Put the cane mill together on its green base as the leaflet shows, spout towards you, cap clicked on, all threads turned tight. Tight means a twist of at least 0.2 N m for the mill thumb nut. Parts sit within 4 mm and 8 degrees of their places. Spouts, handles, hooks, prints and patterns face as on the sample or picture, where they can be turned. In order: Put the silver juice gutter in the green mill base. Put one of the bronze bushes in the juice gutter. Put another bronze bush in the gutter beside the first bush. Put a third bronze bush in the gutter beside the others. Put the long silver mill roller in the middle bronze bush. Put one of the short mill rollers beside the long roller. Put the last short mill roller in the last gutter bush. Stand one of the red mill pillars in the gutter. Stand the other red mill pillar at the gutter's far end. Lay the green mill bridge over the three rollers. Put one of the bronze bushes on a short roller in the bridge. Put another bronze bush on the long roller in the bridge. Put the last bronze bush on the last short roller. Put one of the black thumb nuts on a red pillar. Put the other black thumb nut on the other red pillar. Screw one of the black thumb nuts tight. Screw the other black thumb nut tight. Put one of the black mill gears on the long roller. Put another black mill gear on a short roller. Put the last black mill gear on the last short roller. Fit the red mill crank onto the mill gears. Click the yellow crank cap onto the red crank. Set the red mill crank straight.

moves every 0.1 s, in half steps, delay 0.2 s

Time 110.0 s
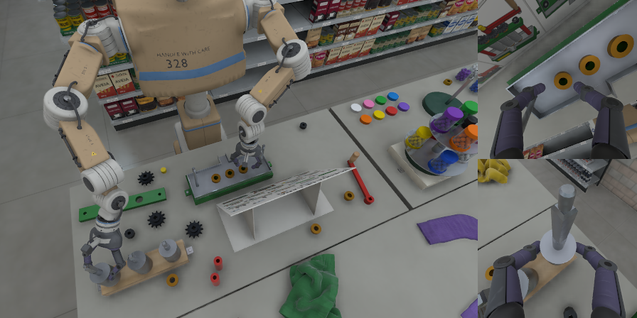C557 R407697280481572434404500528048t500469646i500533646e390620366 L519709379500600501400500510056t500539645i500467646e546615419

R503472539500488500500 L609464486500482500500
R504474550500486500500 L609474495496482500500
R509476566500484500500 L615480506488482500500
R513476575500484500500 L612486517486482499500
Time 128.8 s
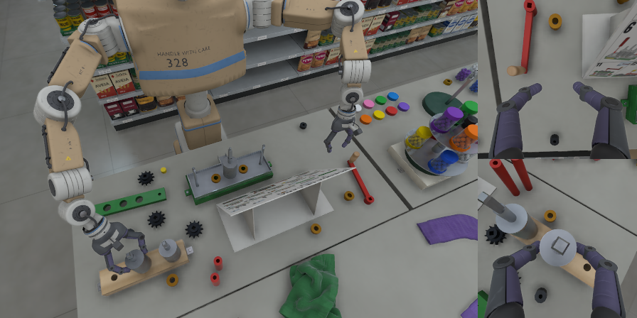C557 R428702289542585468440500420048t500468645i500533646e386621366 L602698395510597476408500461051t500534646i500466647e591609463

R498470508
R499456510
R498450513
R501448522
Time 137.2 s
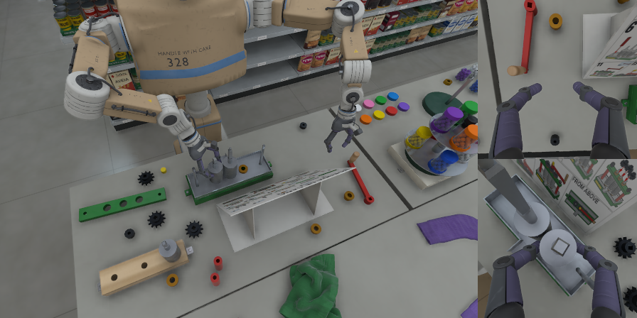C557 R483705372547586481462500407048t500468645i500533646e408612368 L602699395510597476408500461051t500534646i500466647e590609463

Rt500501500i500499500
Rt500498500i500502500
Rt500496500i500503500
Rt500493500i500506500
Rt500493500
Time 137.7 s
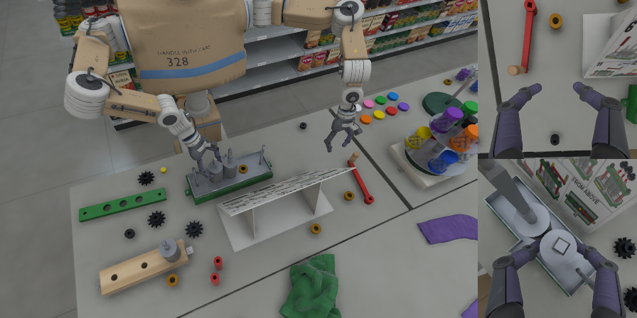C557 R483705372547586481462500407053t500466646i500536647e408612368 L602699395510597476408500461051t500534646i500466647e590609463

Rt500496500i500503500
hold
hold
hold
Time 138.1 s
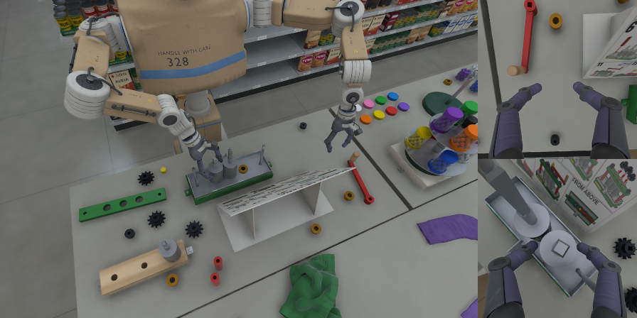C557 R483705372547586481462500407064t500460646i500540647e408612368 L602699395510597476408500461051t500534646i500466647e590609462

R496464502t500498500i500502500e502472504 L474484487500508500500
R496430500e495442507 L448472471500516500500
R494400497500506500500 L422460458499520498500
R487392489500514500500 L411456450499518498500
R474400473500524500500 L408454448500516500500
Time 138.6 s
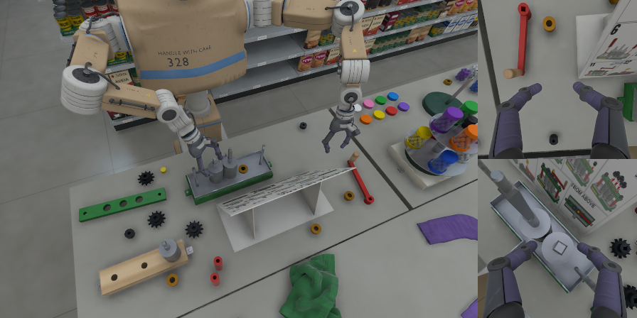C557 R483696372547586481462500407067t500458646i500541647e406602369 L596696391508597475405500467051t500534646i500466647e588606459

R461418453499532498500 L404452445501516502500
R447458433499536498500 L407454446500516500500
R440494423499538498500 L407454446500516500500
R435520415500540500500 L407452446500516500500
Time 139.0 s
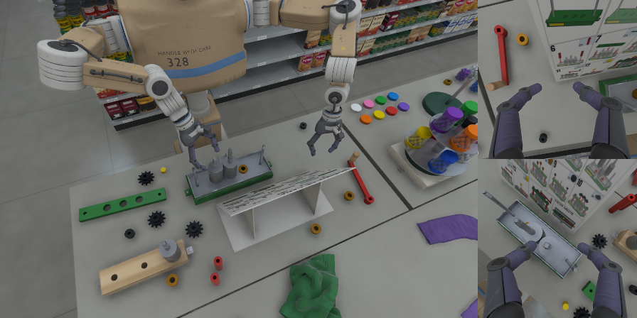C557 R478678364544585472446500416068t500458646i500542647e399591372 L577687380505597474402500479051t500534646i500466647e581601448

R436530412498540501500 L405452447500516500500
R439532410497540499500 L407452446500516500500
R441530409497540499500e486526492 L407452446500516500500
R446526406500540500500e496522493 L408454448500516500500
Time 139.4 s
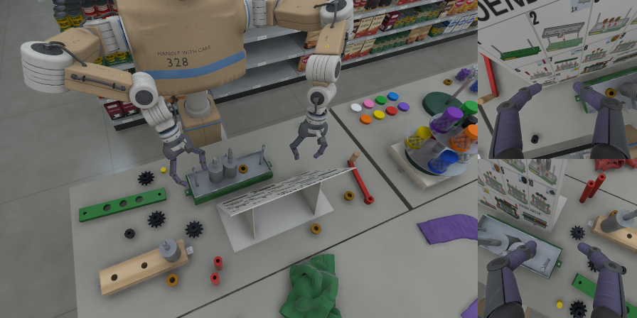C557 R465682346534585461425500434068t500458646i500542647e392596369 L559678368503597474401500490051t500534646i500466647e569596436

R454520402500540500500 L411456450498518501500
R460514397498540501500 L421460456498518501500
R468512395498540501500 L438466466498518501500
R479510395498540501500 L465480482
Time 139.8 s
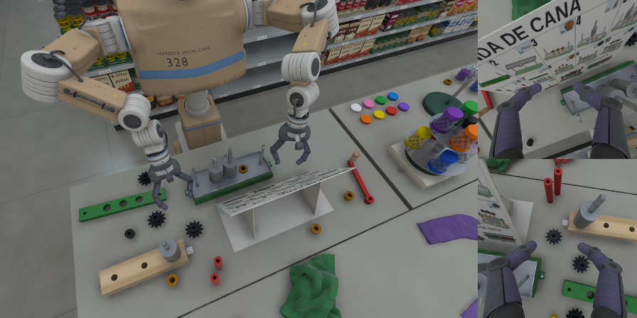C557 R454688325522586453409501458068t500458646i500542647e393601368 L540669357499597474400500502051t500534646i500466647e552592427

R488510399497540499500 L486490496
R499520423497536499500 L500498504500500500500
R505530451496528500500e569560506
R506522478496518500500e549546505
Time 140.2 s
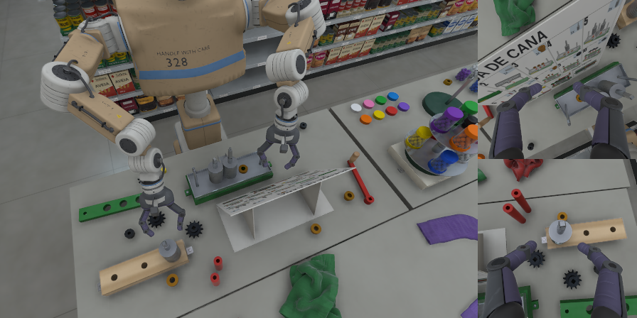C557 R449691304509586449401500484068t500458646i500542647e404608368 L534666353498597474400500508051t500534646i500466647e547592425

R503508496e524526503
hold
hold
hold
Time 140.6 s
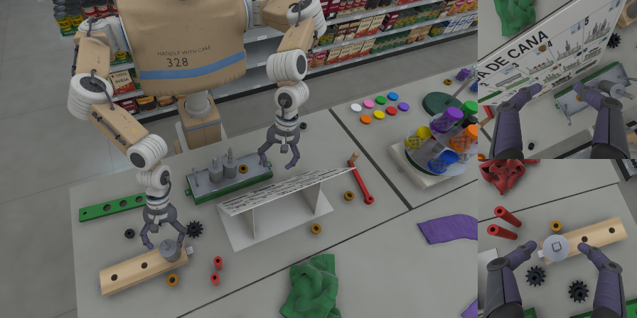C557 R450696299503585447400500495068t500458646i500542647e409614368 L534666353498597474400500508051t500534646i500466647e547592425

R500496504
L503500505
L504502507
hold
hold
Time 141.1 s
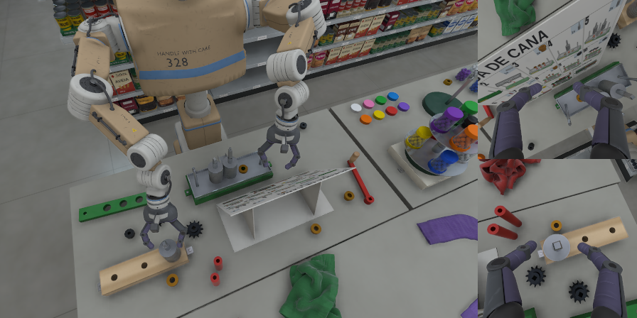C557 R450695299503585447400500495068t500458646i500542647e409614368 L534666353498597474400500508051t500534646i500466647e548592425

hold
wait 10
R500502504500508500500
R503506505500516500500
R503510505500520500500
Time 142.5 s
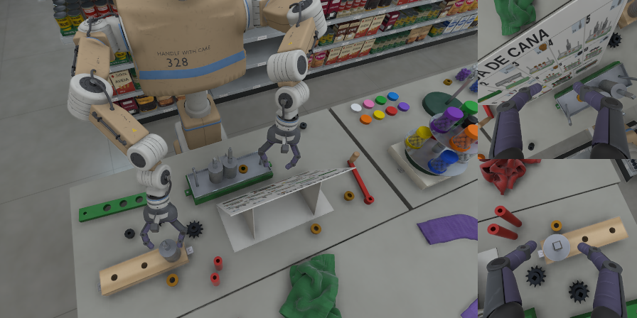C557 R450696299502585447400500497068t500458646i500542647e410614368 L534666353498597474400500508051t500534646i500466647e548592425

R503512505500520500500
R500526504500516500500
R500538504500510500500
R498540505
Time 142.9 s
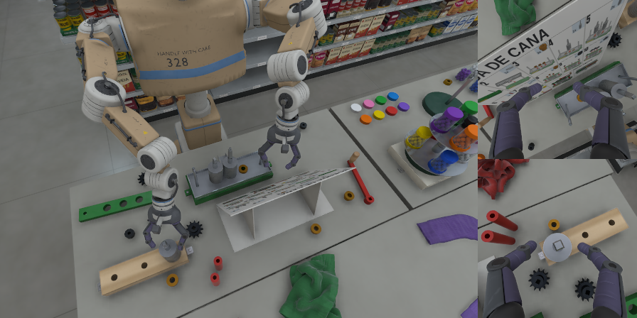C557 R451700299495585448400500510068t500458646i500542647e418619371 L534666353498597474400500508051t500534646i500466647e548592425

R498532505
R497516504
R497504504
hold
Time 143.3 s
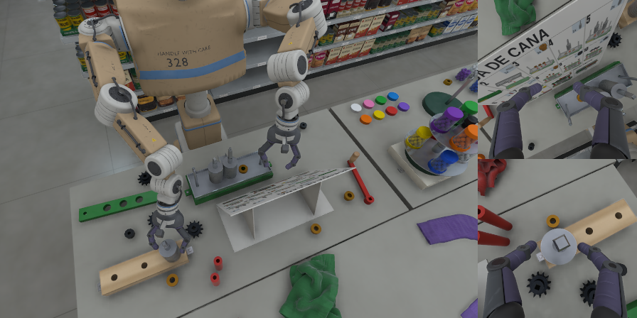C557 R451707299494585448401500512068t500458646i500542647e421625372 L534666353498597474400500508051t500534646i500466647e548592425

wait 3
R497496506
R495494507
R495494507500502500500
hold
